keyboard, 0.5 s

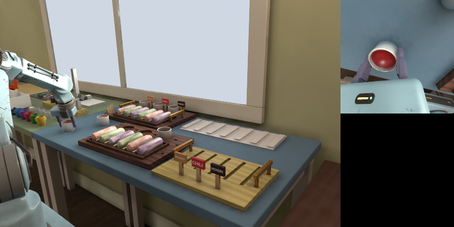R -449 385 1175, 6 96 26, 98 -1 -18, 53. Base. Camera 415, -1 29 96, 100 5 0

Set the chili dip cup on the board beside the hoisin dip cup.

> d2 r12 s1 x3
